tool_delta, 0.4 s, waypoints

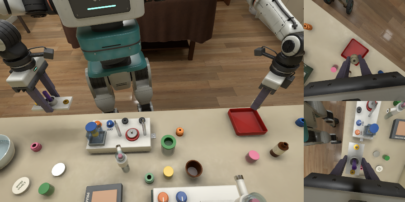R -386 455 399, 0 100 0, 2 0 -100, 57. L 396 524 425, -1 100 1, 69 0 72, 32. Base. Camera 663, -3 76 65, 100 4 0

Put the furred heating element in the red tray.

R500500500500500500494 L497502568500499502468 B500500500
